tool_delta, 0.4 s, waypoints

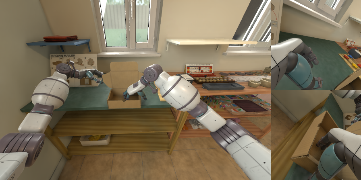R 4 416 535, 10 93 34, -99 10 4, 116, tips 21 -10 153, 28 127 154, 6 126 155. L -261 330 669, 83 53 -16, -18 -1 -98, 42, tips 21 -27 153, 30 -89 155, 6 -89 154. Base. Head -3 33. Camera 444, 0 54 84, 100 0 0

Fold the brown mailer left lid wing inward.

R507498527507501499497t500500500i502498500m500500500 L498499500500500500499t500500500i500500500m500501500 B501500500 E500501
